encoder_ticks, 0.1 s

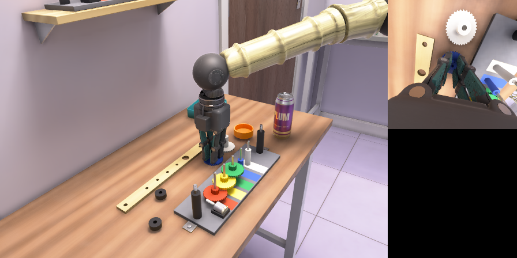R joints 118 26 65 95 -65 -77 -38, 760 -21 25, 0 0 -100, -99 -15 0, 13. Torso joints 399. Camera 294 456 488, 65 -57 -50, -69 -72 -6
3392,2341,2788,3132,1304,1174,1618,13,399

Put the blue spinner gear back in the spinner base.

3392,2341,2788,3132,1304,1174,1618,0,399
